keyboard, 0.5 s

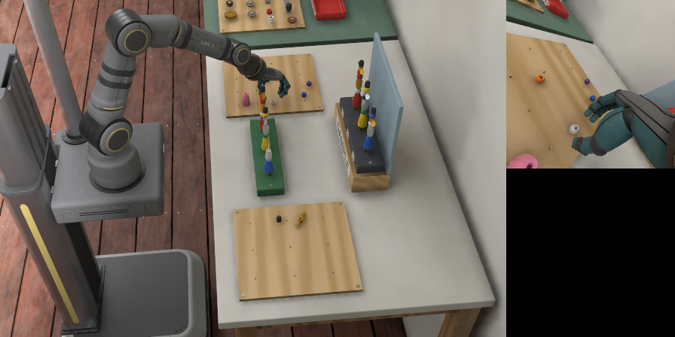R 20 1246 1409, 0 100 -1, 94 0 33, 36, tips 13 15 105, 20 64 105, 5 64 105. Base. Camera 1286, -2 74 67, 100 3 0

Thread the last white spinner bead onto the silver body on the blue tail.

> d1 f23 w4 x18 thumb 0 7 0 index 0 -8 0 middle 0 -8 0
